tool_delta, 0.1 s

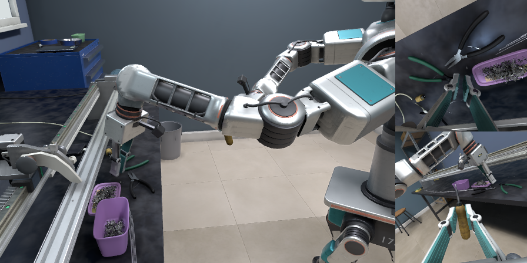R 82 361 895, -58 18 -79, -78 17 61, 20. L -227 429 761, -29 95 15, -46 0 -89, 10. Camera 468, -1 39 92, 100 2 0

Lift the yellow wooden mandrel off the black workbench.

R500500500500500500480 L500500509500504500500
